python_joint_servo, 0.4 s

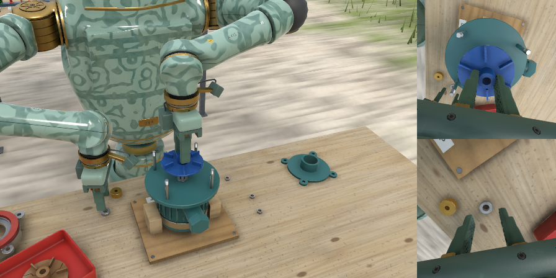R joints 90 46 -109 125 -135 88 -13, 365 -178 51, 0 0 -100, 94 -34 0, 39. L joints 115 10 -104 93 134 -94 17, 457 -3 214, 1 0 -100, 100 -1 1, 25. Torso joints 311. Base. Camera 1072 -221 720, -74 34 -58, 39 92 4
right.servo_j([1.579, 0.801, -1.898, 2.189, -2.349, 1.534, -0.224])
right.gripper.move(0.039)
left.servo_j([2.003, 0.178, -1.819, 1.619, 2.331, -1.639, 0.288])
left.gripper.move(0.025)
torso.move(0.311)
base.move(0.000, 0.000, 0.000)

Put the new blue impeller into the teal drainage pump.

left.servo_j([1.960, 0.178, -1.834, 1.627, 2.272, -1.606, 0.288])
left.gripper.move(0.000)
